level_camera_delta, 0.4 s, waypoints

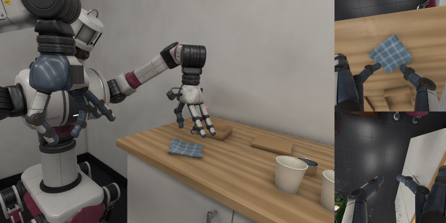R -192 150 374, 0 100 0, 50 0 87, 29, tips 0 -24 145, 23 103 129, 0 23 146, -23 103 129. L 80 225 668, 0 100 1, -59 0 81, 42, tips 0 31 145, 23 -99 133, 0 -29 147, -23 -96 135. Camera 315, 1 25 97, 100 -5 0

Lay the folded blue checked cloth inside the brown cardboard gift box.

R500500500500500500501t500499500i500500501m500501500r500500500 L473525480506558501482t500490500i500496497m500510500r500493494
